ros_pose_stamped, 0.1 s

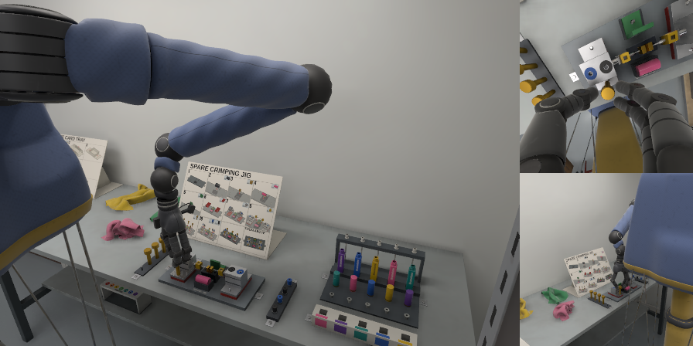R 409 -154 900, 0 -1 -100, -45 -89 0, 27, tips 0 -25 177, 15 24 178, -15 24 178. Base. Camera -276 -783 1543, 83 40 -38, 42 -91 -3
pose: {position: {x: 0.4088, y: -0.1536, z: 0.9004}, orientation: {x: 0.973, y: -0.230, z: 0.001, w: 0.002}}
gripper: {position: 0.0271}
thumb: {thumb_x: 0.0000, thumb_y: -0.0253, thumb_z: 0.1765}
index: {index_x: 0.0152, index_y: 0.0241, index_z: 0.1777}
middle: {middle_x: -0.0152, middle_y: 0.0243, middle_z: 0.1776}
base: {forward: 0.0000, left: 0.0000, turn_left: 0.000}

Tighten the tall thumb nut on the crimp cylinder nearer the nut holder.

pose: {position: {x: 0.4080, y: -0.1533, z: 0.9003}, orientation: {x: 1.000, y: -0.014, z: -0.003, w: 0.002}}
gripper: {position: 0.0274}
thumb: {thumb_x: 0.0000, thumb_y: -0.0248, thumb_z: 0.1758}
index: {index_x: 0.0152, index_y: 0.0240, index_z: 0.1778}
middle: {middle_x: -0.0152, middle_y: 0.0247, middle_z: 0.1775}
